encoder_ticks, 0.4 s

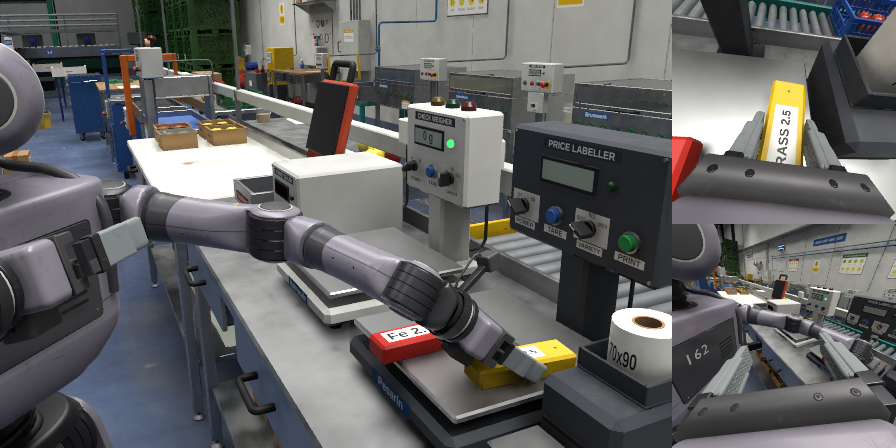R joints 53 24 -6 109 -60 85 -40, 364 -110 359, -19 98 -7, 94 20 28, 94. L joints 86 11 -88 41 37 -72 -103, 732 270 104, 61 50 -62, 62 -78 -2, 54. Torso joints 386. Camera 790 -513 543, -37 88 -30, 92 38 -3
2653,2318,1981,3283,1362,3019,1597,94,3027,2178,1045,2512,2464,1228,873,54,386

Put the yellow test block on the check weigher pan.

2653,2318,1982,3283,1362,3019,1597,94,3072,2221,1066,2592,2477,1165,853,40,386
